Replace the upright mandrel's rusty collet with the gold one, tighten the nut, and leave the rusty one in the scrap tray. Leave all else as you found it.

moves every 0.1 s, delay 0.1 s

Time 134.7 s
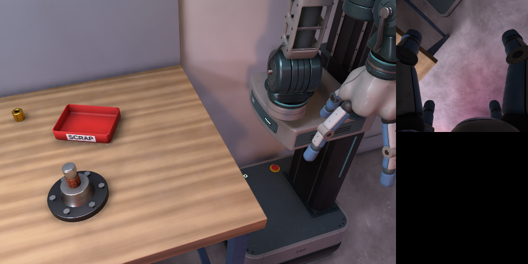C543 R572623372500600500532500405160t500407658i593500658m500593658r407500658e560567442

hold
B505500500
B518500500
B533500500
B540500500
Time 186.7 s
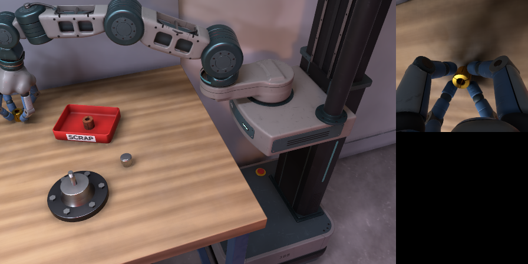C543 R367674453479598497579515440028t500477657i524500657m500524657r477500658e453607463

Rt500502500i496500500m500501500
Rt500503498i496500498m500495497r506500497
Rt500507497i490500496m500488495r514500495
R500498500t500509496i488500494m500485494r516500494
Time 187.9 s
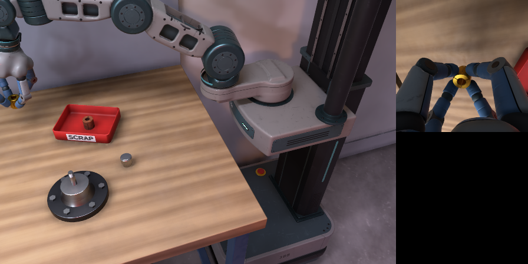C543 R377653441478598497579515440023t500480657i522500657m500522657r479500657e464592455

R535492459
R535492458
R535493458e528485475
R534493459e527487475
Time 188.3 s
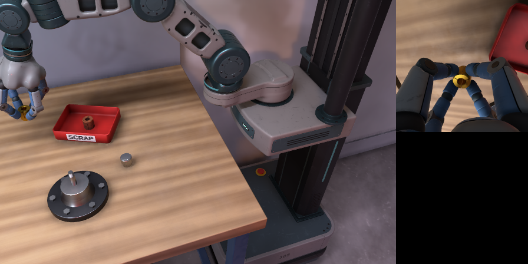C543 R392650424478598497579515440023t500480657i522500657m500522657r479500657e477583446

R534492459e526489478
R534492460
R535493460
R535493458
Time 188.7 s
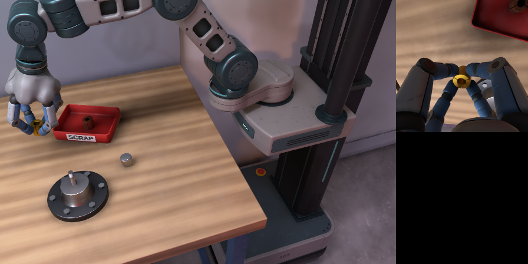C543 R407647407478598497578515440023t500480657i522500657m500522657r479500657e488578437

R535493459
R533494460
R530498464
R525504470
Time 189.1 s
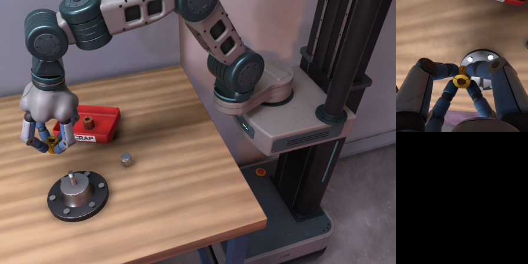C543 R421645390478598497579515440023t500480657i522500657m500522657r479500657e496577430

R517510479
R510512488
R505509495
hold
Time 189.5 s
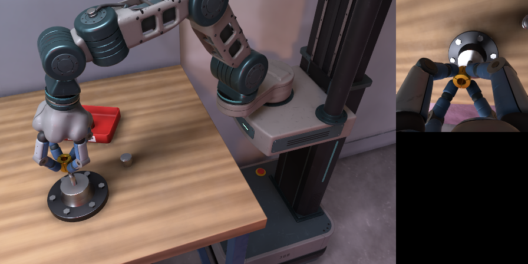C543 R428649382479598497579515440023t500480657i522500657m500522657r479500657e499577427

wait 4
R500500500
hold
hold
hold
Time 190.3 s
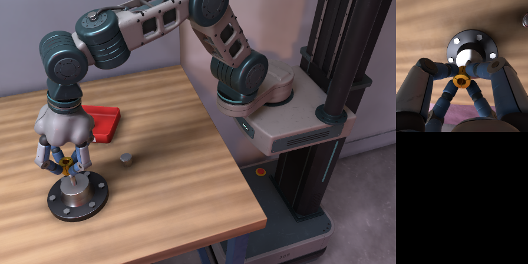C543 R428649382479598497579515440023t500480657i522500657m500522657r479500657e499577427

R500501501
R501503501t500510495i483501491m499481490r518501491
R501505501
R500505500
R500505500
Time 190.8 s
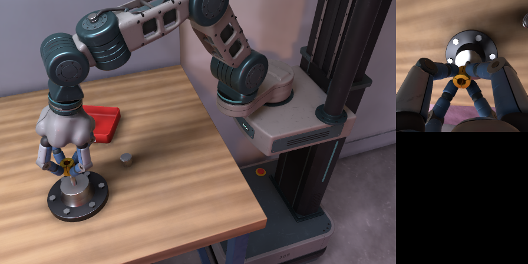C543 R428651382479598497579515440023t500480657i522500657m500522657r479500657e499577427

R500505501
R500505501
R500505500
R500505500
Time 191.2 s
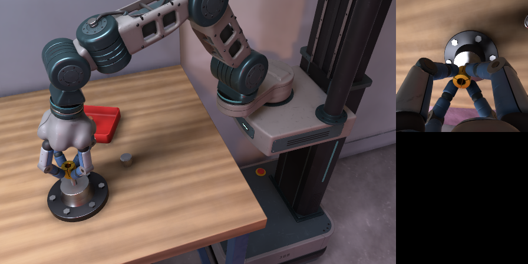C543 R428653382479598497579515440023t500480657i522500657m500522657r479500657e498577427

R500506500
R500506500
R500505500
R500505500i483501491m499481490r518501491
